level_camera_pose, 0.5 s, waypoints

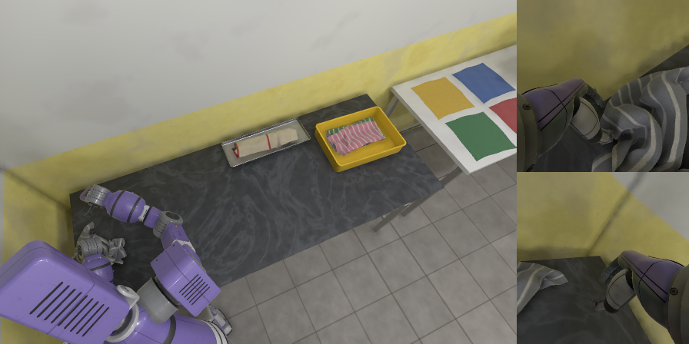R -731 1182 491, -6 100 3, -89 -7 46, 36, tips 15 21 124, 21 72 125, 4 72 125, -12 73 122. L -745 1272 244, 0 100 0, 92 0 38, 49, tips 15 -15 124, 21 -79 125, 4 -79 125, -13 -80 122. Base. Camera 1308, 0 87 49, 100 0 0
R317796373494600503411493546036t500500500i500500500m500500500r500500500 L314818311500600500592500538049t500500500i500500500m500500500r500500500 B500500500

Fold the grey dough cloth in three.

R317795373494600503411493546036i500501500 L315818311500600500592500538037t500494500i500506500m500507500r500507500
